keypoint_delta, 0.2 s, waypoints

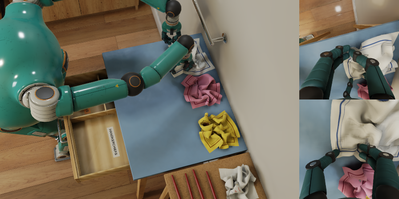R 216 1401 788, 4 100 3, 91 -5 41, 49, tips 0 -33 145, 12 33 147, -12 33 147. L 170 1373 935, 6 100 -1, 100 -6 -3, 0, tips 0 7 147, 12 -5 147, -12 -5 148. Base. Camera 2180, 4 91 41, 100 -5 0

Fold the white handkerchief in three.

R498503499467501485528499512t500477499i500511500m500511500 L500500500t500487494i500509496m500509495 B500500500
